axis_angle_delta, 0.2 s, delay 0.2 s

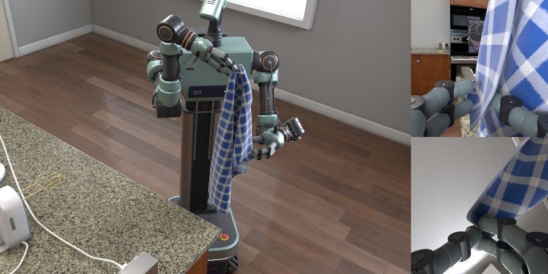R 564 -41 1496, 46 80 -38, -70 6 -71, 0, tips 0 -6 146, 12 8 147, -12 6 147. L 601 45 1196, 54 -84 0, -84 -54 0, 13, tips 0 16 145, 12 -14 147, -12 -14 147. Camera 1742 -362 2061, -81 17 -56, 17 98 6

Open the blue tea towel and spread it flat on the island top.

right position: 0.0 0.0 0.0; thumb: 0.0 1.0 -0.5; index: 0.0 -0.8 -0.3; middle: 0.0 -0.9 -0.4
left position: 0.0 0.0 0.0; rotation: 0.88 0.45 0.18 0.2; gripper: 0.0; thumb: 0.0 -0.6 0.0; index: 0.0 0.8 0.0; middle: 0.0 0.8 0.0
